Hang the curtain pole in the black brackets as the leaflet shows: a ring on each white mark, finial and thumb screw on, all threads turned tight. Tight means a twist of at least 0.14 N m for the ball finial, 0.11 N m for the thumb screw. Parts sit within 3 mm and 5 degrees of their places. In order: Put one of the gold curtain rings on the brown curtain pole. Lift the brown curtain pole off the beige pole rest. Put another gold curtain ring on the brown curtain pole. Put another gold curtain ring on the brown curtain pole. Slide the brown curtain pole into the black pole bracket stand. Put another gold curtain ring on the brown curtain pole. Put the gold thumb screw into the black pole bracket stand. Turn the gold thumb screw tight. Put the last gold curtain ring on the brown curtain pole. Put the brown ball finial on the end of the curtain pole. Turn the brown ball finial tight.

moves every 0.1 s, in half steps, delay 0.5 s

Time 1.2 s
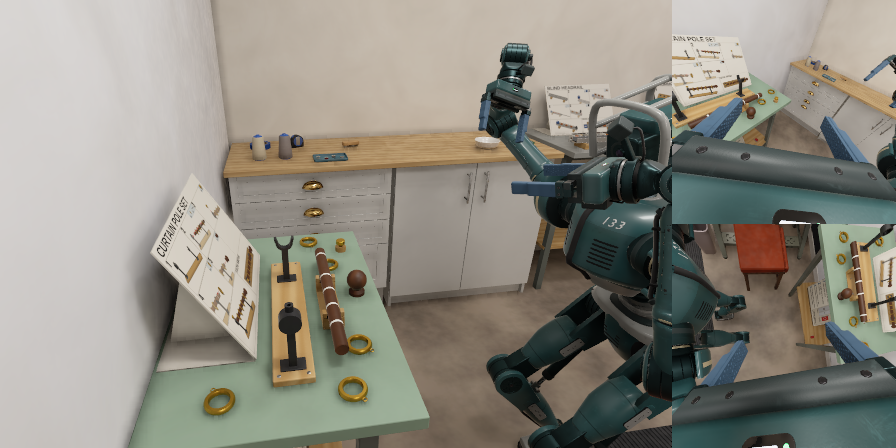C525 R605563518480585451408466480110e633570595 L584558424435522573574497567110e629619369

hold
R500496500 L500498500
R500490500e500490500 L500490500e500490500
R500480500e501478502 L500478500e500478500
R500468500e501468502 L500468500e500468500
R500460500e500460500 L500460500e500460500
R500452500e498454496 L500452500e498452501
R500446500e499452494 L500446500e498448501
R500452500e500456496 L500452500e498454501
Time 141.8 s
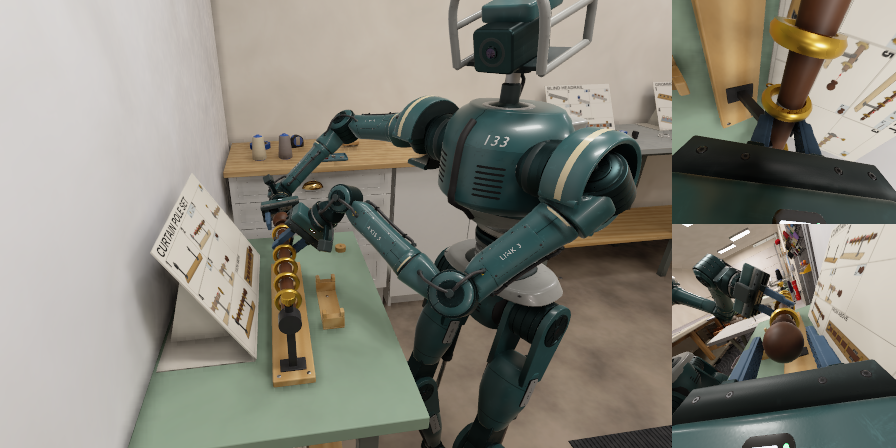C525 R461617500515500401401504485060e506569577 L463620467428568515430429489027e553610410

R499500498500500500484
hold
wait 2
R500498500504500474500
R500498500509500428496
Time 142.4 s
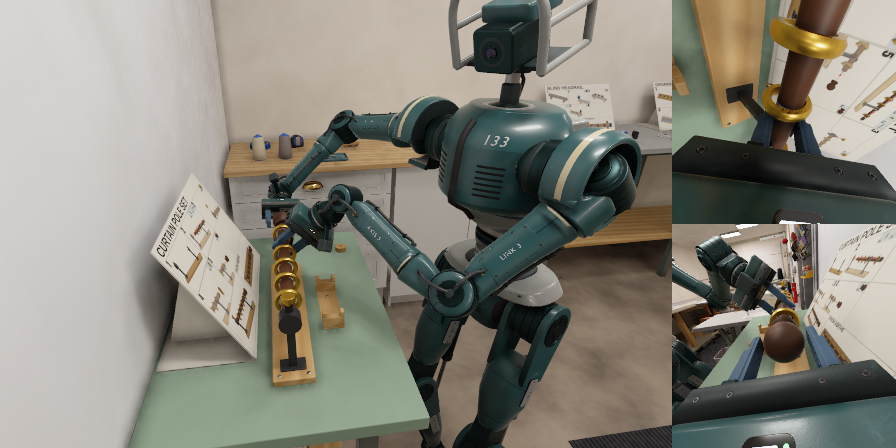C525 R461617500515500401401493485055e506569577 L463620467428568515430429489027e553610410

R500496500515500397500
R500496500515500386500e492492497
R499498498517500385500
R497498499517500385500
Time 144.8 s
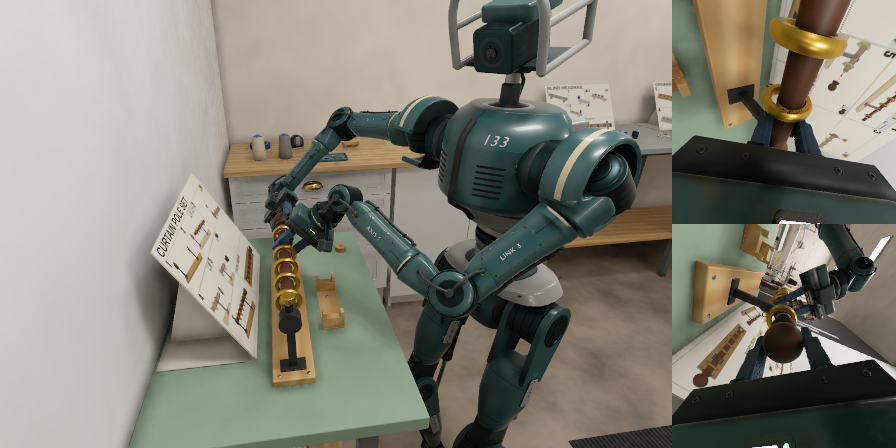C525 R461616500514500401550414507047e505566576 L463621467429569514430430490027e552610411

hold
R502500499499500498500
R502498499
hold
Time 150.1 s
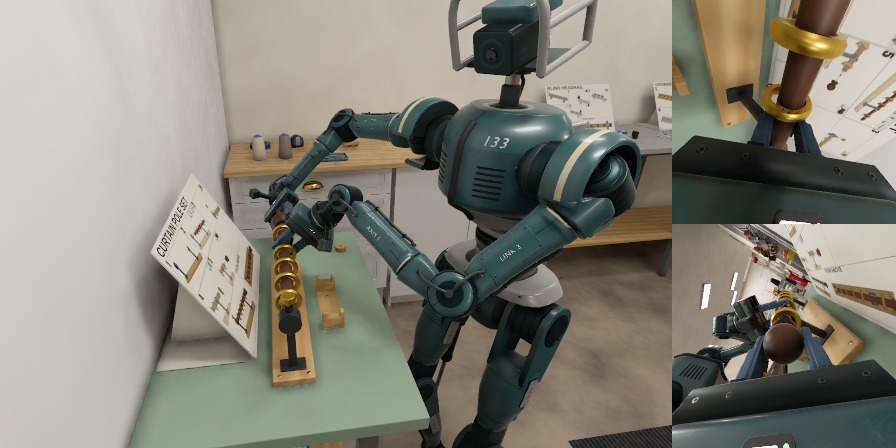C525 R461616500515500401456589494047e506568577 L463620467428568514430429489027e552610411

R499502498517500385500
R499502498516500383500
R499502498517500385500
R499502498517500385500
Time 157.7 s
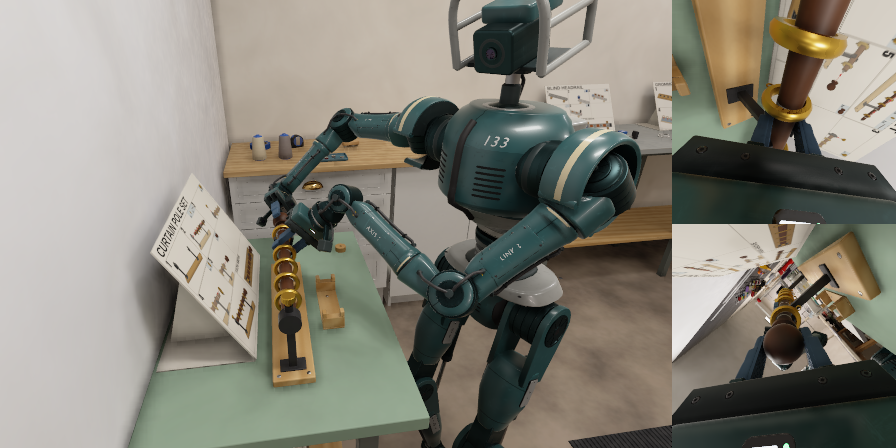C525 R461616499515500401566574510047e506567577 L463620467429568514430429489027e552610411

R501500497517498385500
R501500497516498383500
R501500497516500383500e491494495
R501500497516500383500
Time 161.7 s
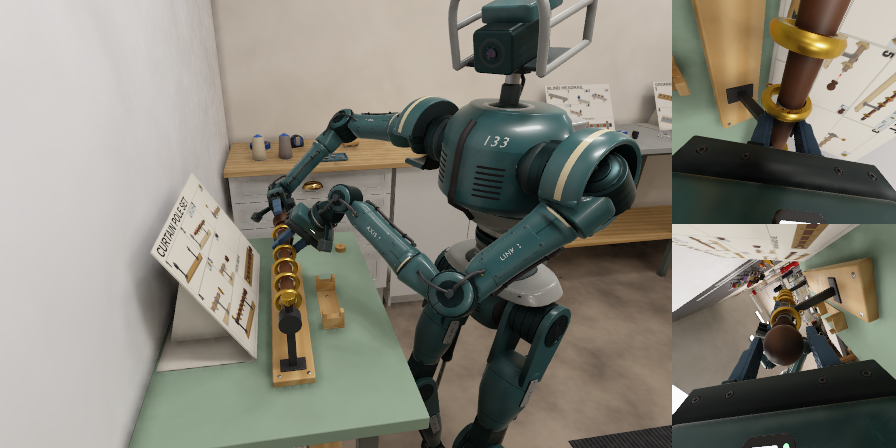C525 R461616499516500401504600500060e506568577 L463620467428568514430429489027e552610410

R500500500483500615500
R499498498484500608500
R499500498491500568500
R500500500
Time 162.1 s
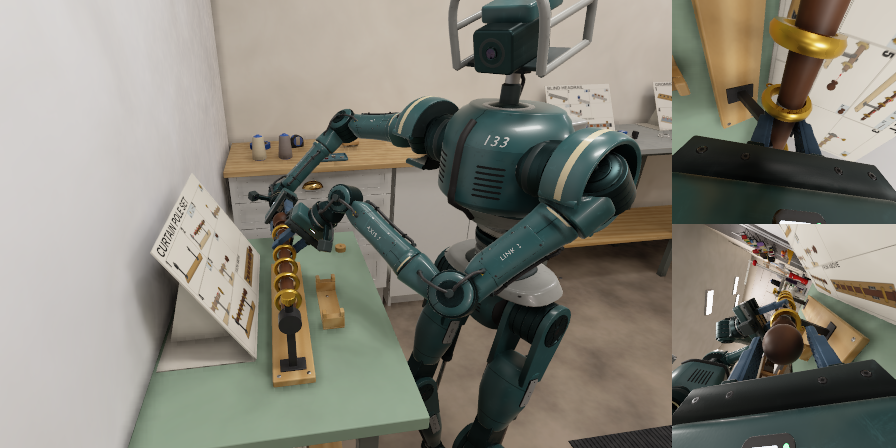C525 R461616499515500401427568489060e506568577 L463620467428568514430429489027e552610410

hold
R500500500500500500500
R500500500
hold
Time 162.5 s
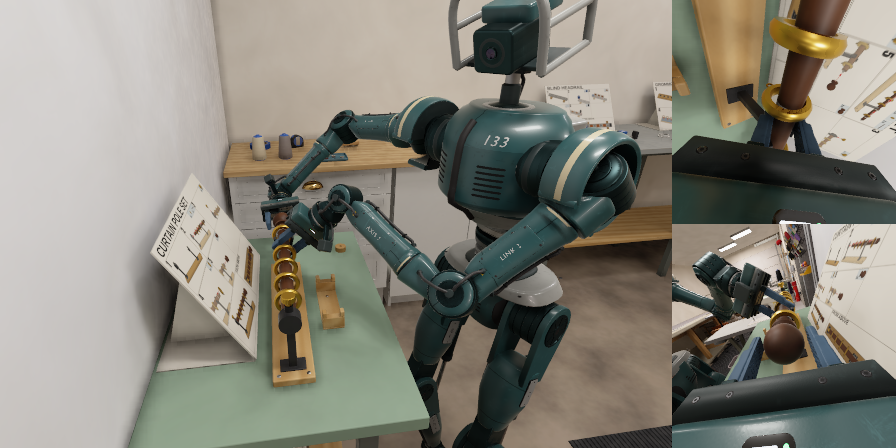C525 R461616499515500401401500485060e506569577 L463620467428568514430429489027e552610410

R500500500500500500497
hold
R500500500500500500497
hold
R502500499500500500497
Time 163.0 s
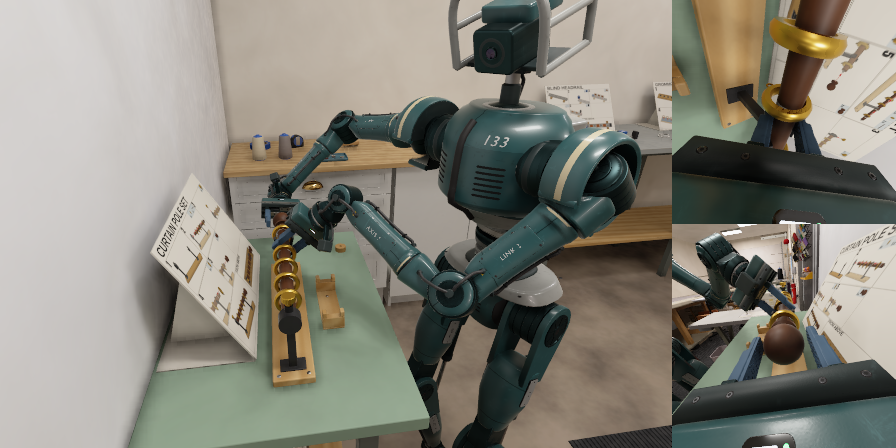C525 R461616499515500401402489485060e507569577 L463620467428568514430429489027e552610410

hold
R499500498500500500497
hold
R500500500500500500497
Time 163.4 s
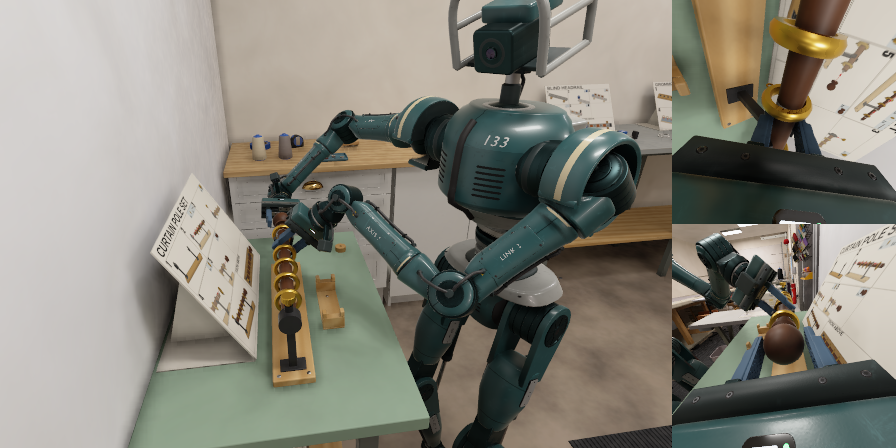C525 R461616499515500401402489485054e507569577 L463620467428568514430429489027e552610410

hold
R500500500500500491497
R500500500507500451497e495492498
R500500500514500408497
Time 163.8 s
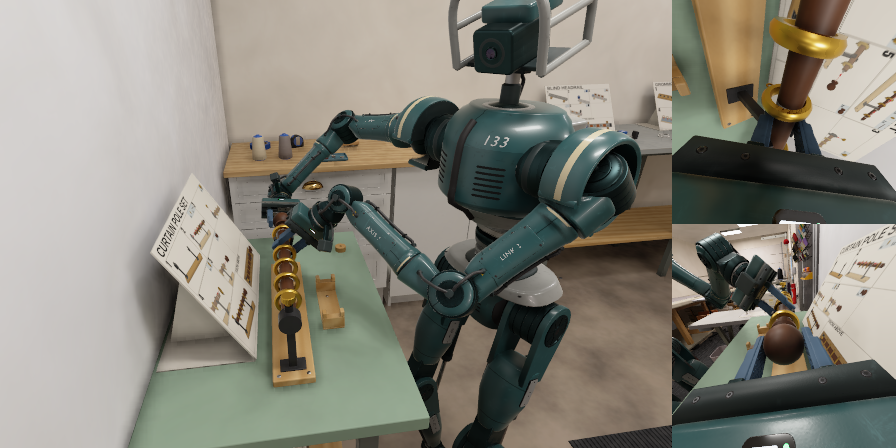C525 R461616499515500401402489485048e507569577 L463620467429568514430429489027e552610410

R500498500517500390497
R500500500517500385497
R500500500517500385497
R500500500515500386497
R499500498516500383497
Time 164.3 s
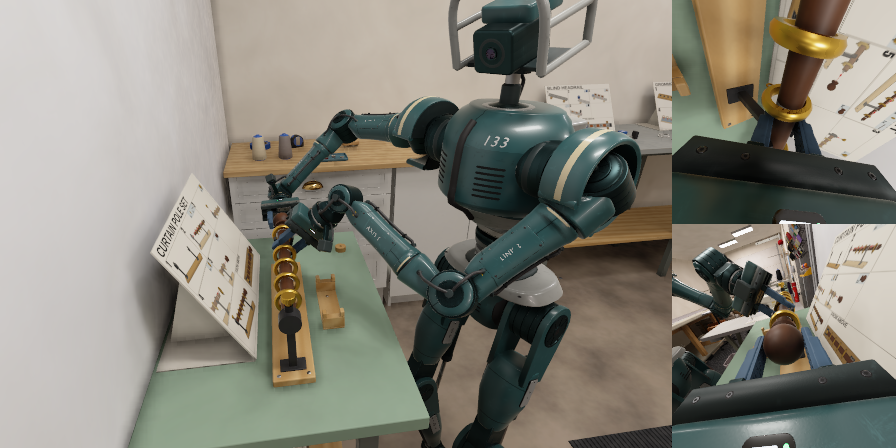C525 R461616499515500401402514485047e506568577 L463620467429568514430429489027e552610411

R499500498517498385500
R499500498517498385497
R499500498517500385497
R499502498516500383497e494494496
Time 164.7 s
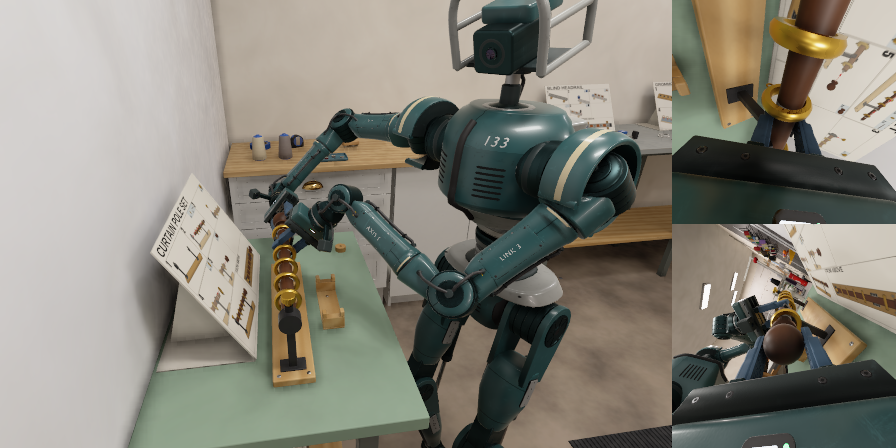C525 R462616499515500401446584492047e506568577 L463620467429568514430429489027e552610411

R499502498517500385497
R499500498517500385497
R499500498517500385497
R499500498517498385497
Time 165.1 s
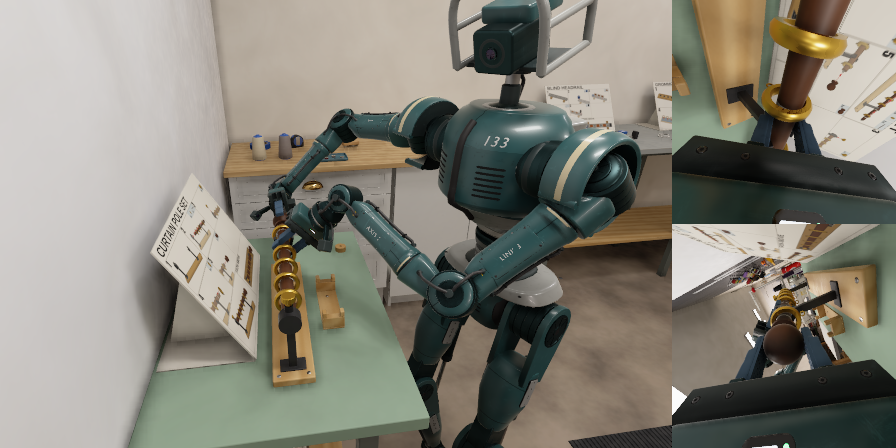C525 R462616499515500401539592506047e506568577 L463620467429568514430429489027e552610410

R499500498517498385497
R500500500517500385500
R500500500516500383497
R500500500516498383497e494494496
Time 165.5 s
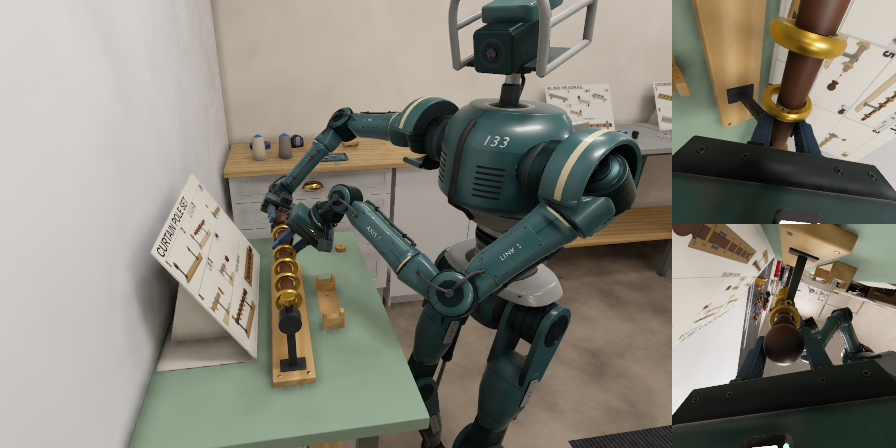C525 R461616499515500401594530514047e505567576 L463620467429569514430429489027e552610411

R502502499517498385500
R502500499517500385497
R502500499516500383497
R502500499516498383497
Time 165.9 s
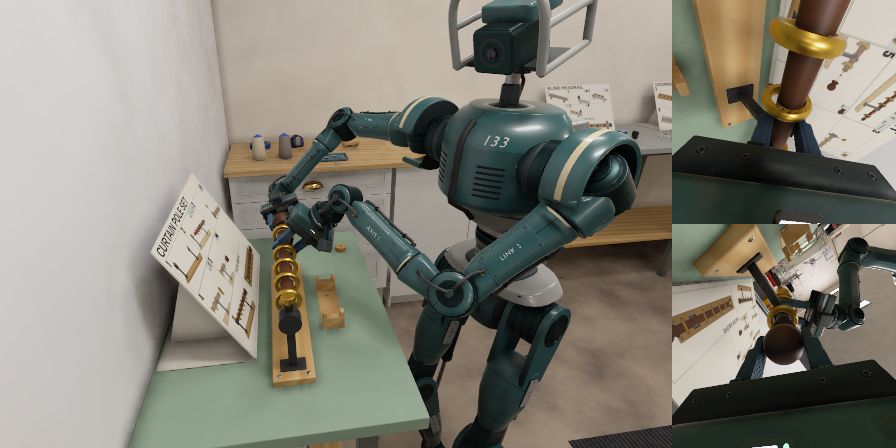C525 R461616499515500401584447513047e505567576 L463620467429569514430429489027e552610411

R499500498516498392500
R499500498510500430500
hold
hold
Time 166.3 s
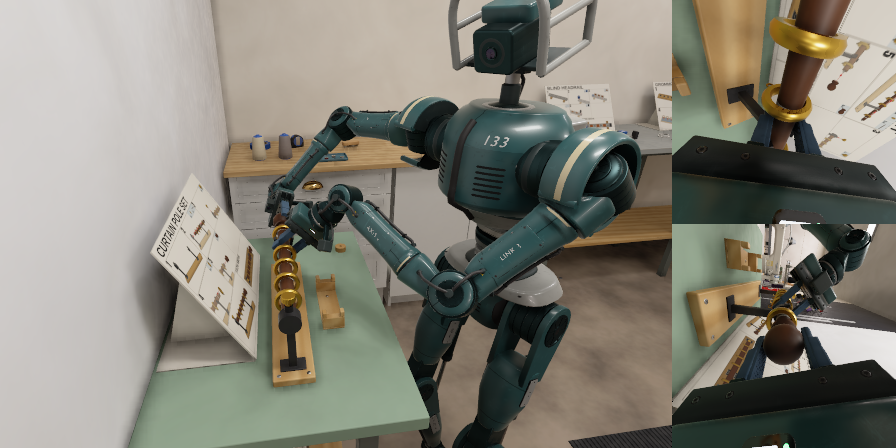C525 R461616499515500401513401502047e505566576 L463620467429569515430430489027e552610411

hold
R500500500501500488497
R500500500502500479497
R499500498503500477500
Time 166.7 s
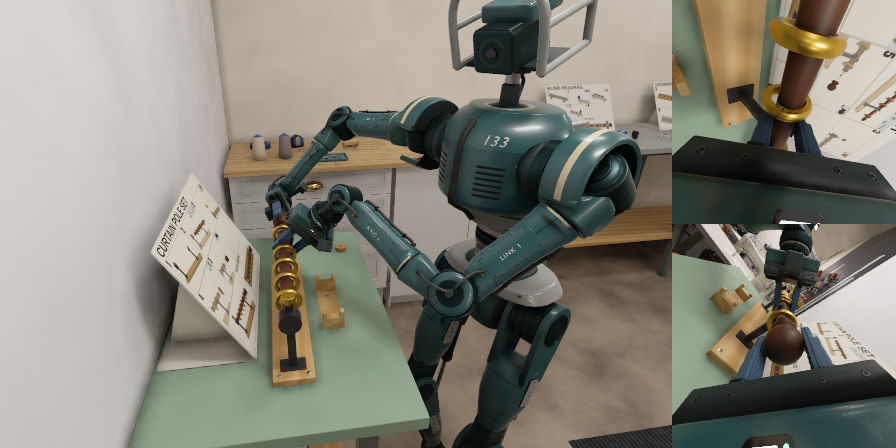C525 R461616499515500401464407494048e504566576 L463620467429569515430430489027e552610411

R499500498503500477500
R500500500503500483500
hold
hold
hold
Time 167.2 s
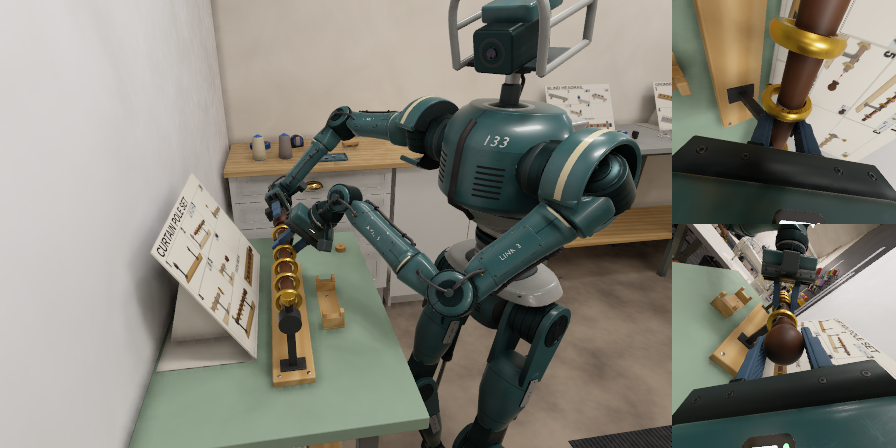C525 R461616499515500401457410494048e504566576 L463620467429569515429430489027e552610411

R502500499499500498532 L499498498499500503525
hold
L500498500501500502500
hold
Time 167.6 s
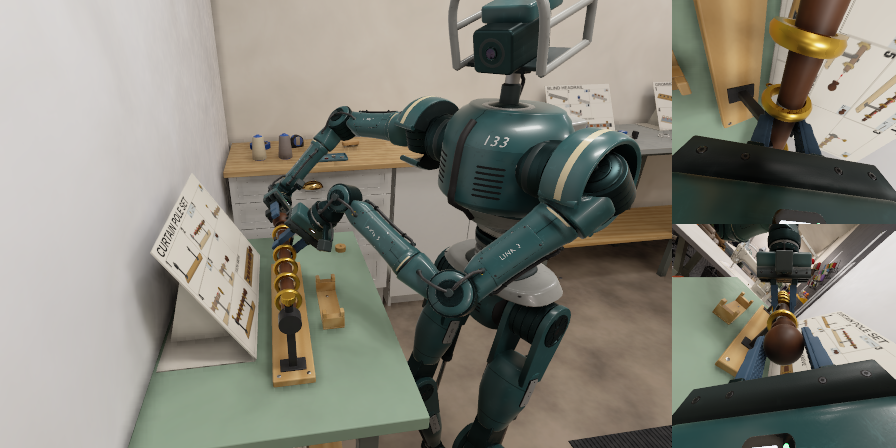C525 R461616499515500401449415492048e504566576 L463620467429569515429430489027e552610411

hold
hold
R497500512 L510492498
R494500536 L526476495
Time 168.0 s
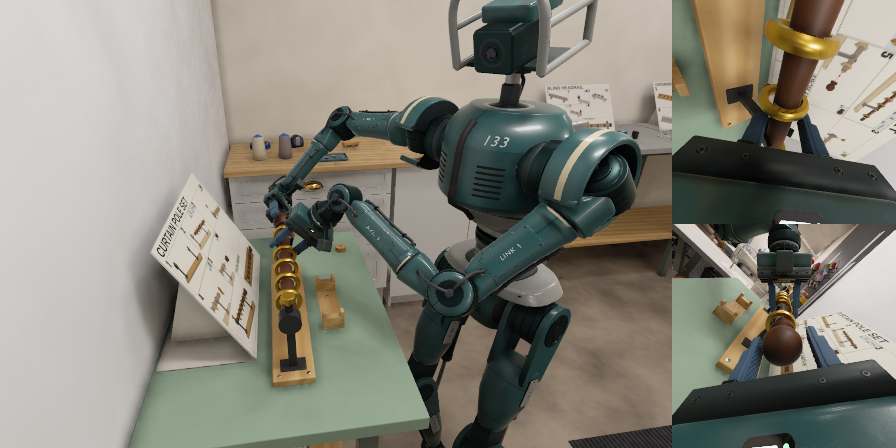C525 R462616499515499401448415493069e504566576 L463620466429569515430429489049e552610410

R491500559 L542464492496502502500
R491500572 L551458492492508501500
R492500571 L557460496483518501500
R493500558e498498501 L561470504471528504500
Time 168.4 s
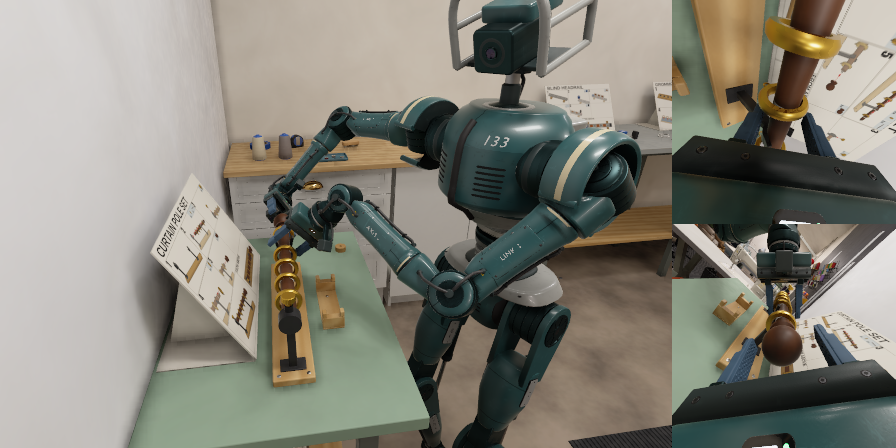C525 R462616499515499401448415493080e504566576 L463620466429568515430429489052e552610410

R495498537e497496497 L561476510459538507500
R496498515 L561480510452546506500e486474473
L559480509450548507500
L550482504450548507500
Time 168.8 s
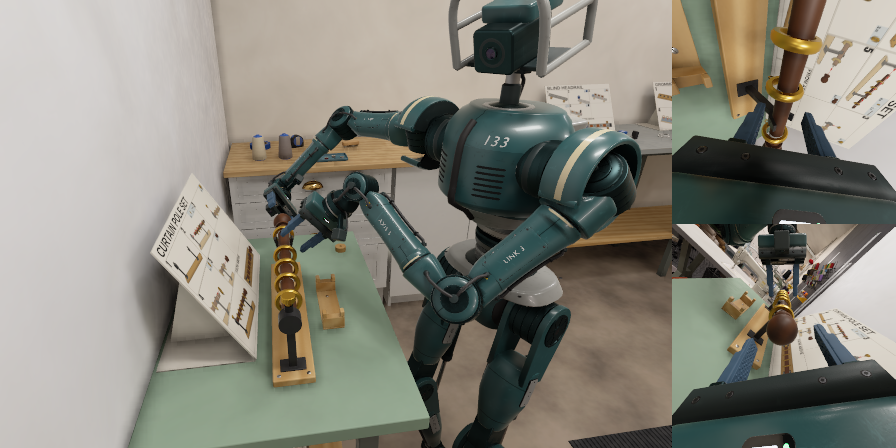C525 R459616514515500401448415492080e506566577 L474611465429569515430428498052e553610406

L539482498450548507500
L529482491450548507500
L518480486452548506500
L507480482452548506500
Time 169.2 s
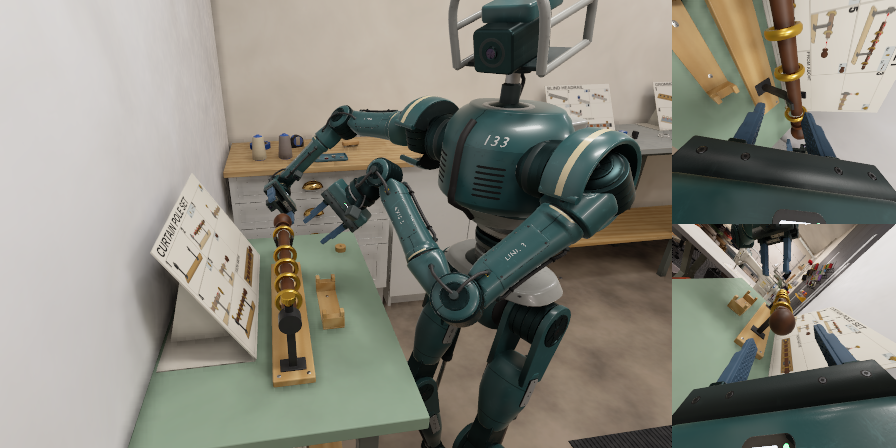C525 R458616518515499401448415492080e505565577 L486606467430570515438430536052e551607401

L496482476452548506500
L490480472452548506500
L485482472457544506500
L487484475463536506500
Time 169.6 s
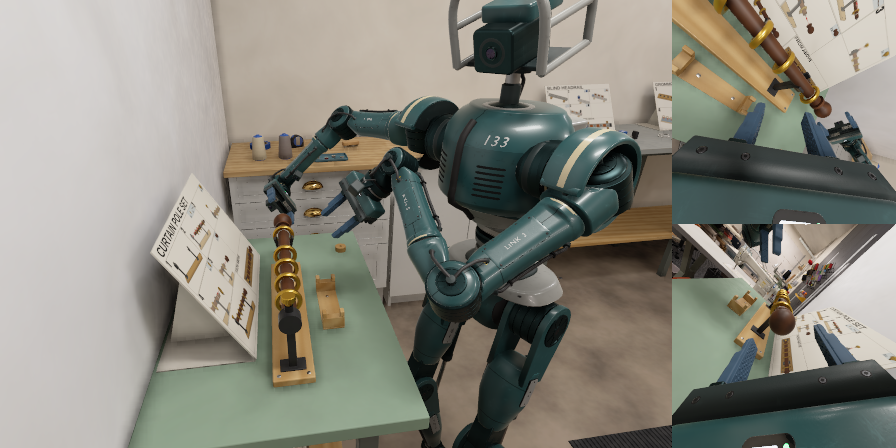C525 R458616518515499401448415493080e505565576 L493602466432572514462449577052e547597394

L489488481472528506500
L492492486480520504500e501484488
L496496491487512501500
L498498496496504500500
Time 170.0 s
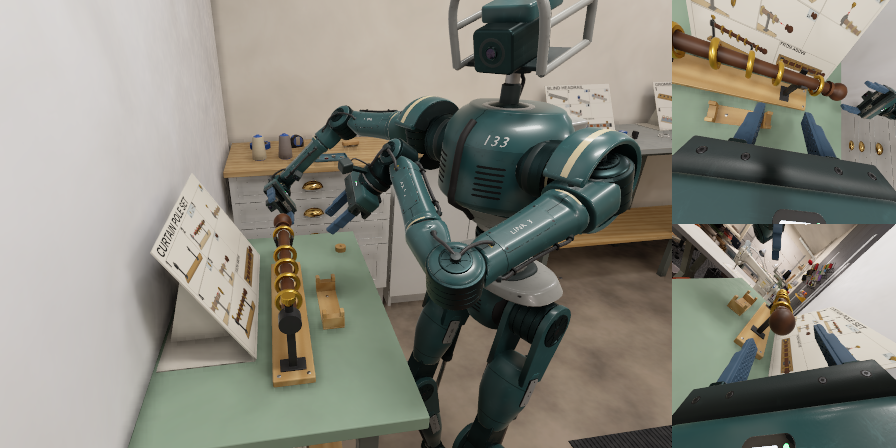C525 R458616518515499401448415493080e505565576 L492597460434574512499484599052e544581385

hold
hold
hold
hold
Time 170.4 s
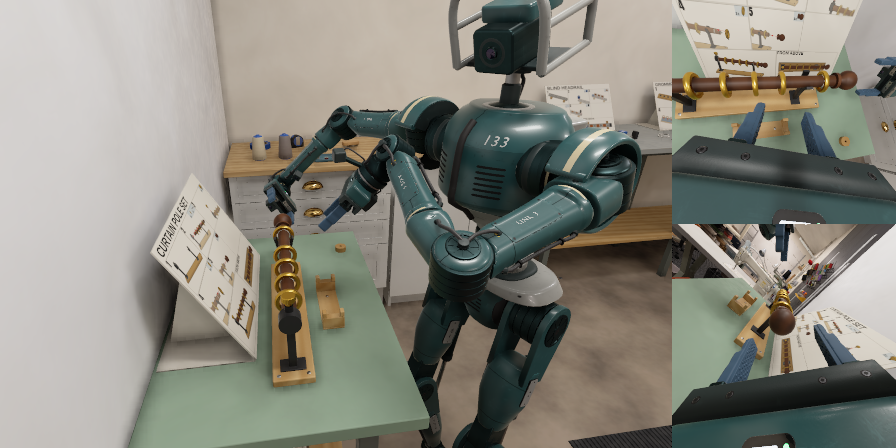C525 R458616518515499401448415493080e505565576 L490595457434574511516500599052e544577382

hold
hold
hold
hold
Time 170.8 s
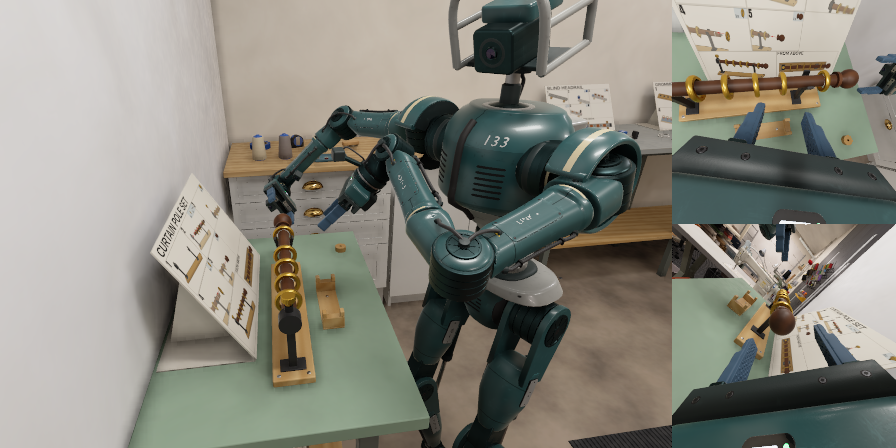C525 R458616518515499401448415493080e505565576 L490595457434574511516500599052e544577382

hold
hold
hold
hold
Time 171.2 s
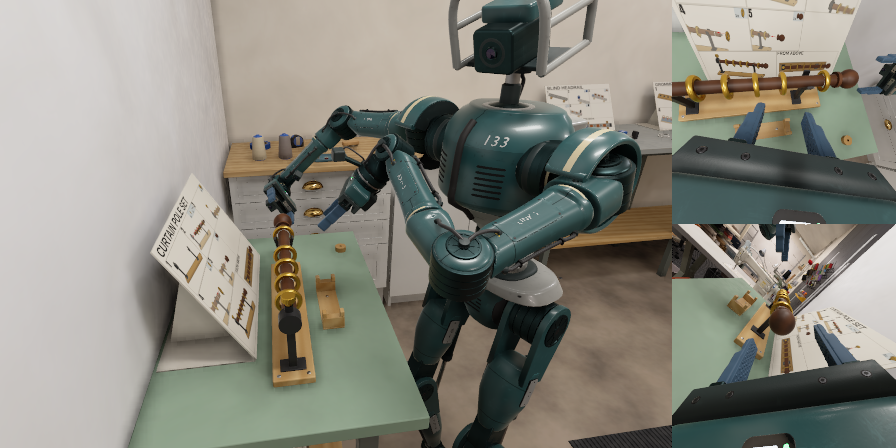C525 R458616518515499401448415493080e505565576 L490595457434574511516500599052e544577382

done
